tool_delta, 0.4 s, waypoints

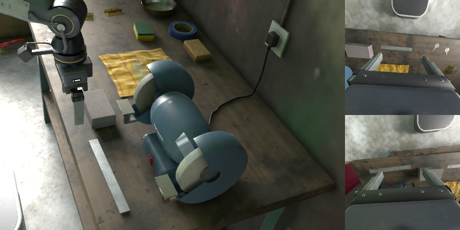R -155 608 702, 1 100 0, -41 0 91, 109. L -270 604 1066, 0 100 0, -40 0 91, 110. Camera 1695, 9 66 75, 99 -13 0

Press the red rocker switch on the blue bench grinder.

R464477538500485500439 L500500500
